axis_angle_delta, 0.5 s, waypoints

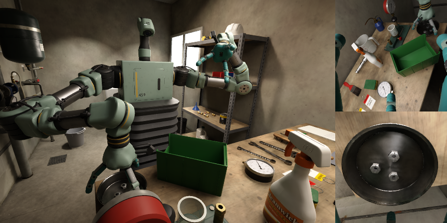R 455 -219 947, 0 0 -100, 74 -67 0, 142, tips 0 -96 137, 82 47 139, -82 47 139. L 362 204 1314, 58 -65 -48, -73 -68 3, 142, tips 0 82 147, 71 -41 147, -71 -41 147. Camera 857 -271 1317, -85 43 -30, 44 90 3

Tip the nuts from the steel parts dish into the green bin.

right position: 0.0 0.0 -1.6; rotation: 0.00 -0.86 0.52 0.1; thumb: 0.0 0.7 0.5; index: -0.8 -0.5 0.6; middle: 0.8 -0.5 0.6
left position: 0.0 0.0 0.0; rotation: 0.07 -0.99 0.08 0.1
